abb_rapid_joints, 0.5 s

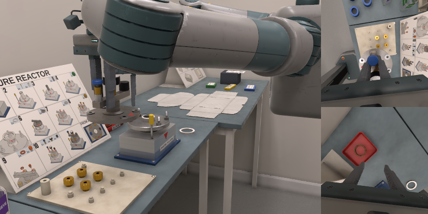R joints 105 8 -112 77 -71 74 -65, 672 8 102, 1 -1 -100, -79 -62 -1, 70. L joints 106 68 -88 118 -77 102 -38, 486 393 217, 0 0 -100, 100 0 0, 22. Torso joints 630. Base. Camera 42 1028 414, 40 -88 -27, -91 -41 -2
T_ROB_R: MoveAbsJ [105.0,8.1,-112.5,76.8,-71.3,74.2,-64.9], vmax, fine, tool0;
T_ROB_R: g_MoveTo 69.7;
T_ROB_L: MoveAbsJ [106.2,68.4,-87.7,118.2,-76.7,102.3,-38.5], vmax, fine, tool0;
T_ROB_L: g_MoveTo 21.7;
Set_torso [630.2];
Set_base [0.0,0.0,0.0];

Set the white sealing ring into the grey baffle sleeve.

T_ROB_R: MoveAbsJ [114.0,16.9,-112.3,108.2,-72.0,69.8,-44.6], vmax, fine, tool0;
T_ROB_L: MoveAbsJ [106.4,68.6,-87.3,117.8,-76.0,102.3,-38.8], vmax, fine, tool0;
T_ROB_L: g_MoveTo 0.3;
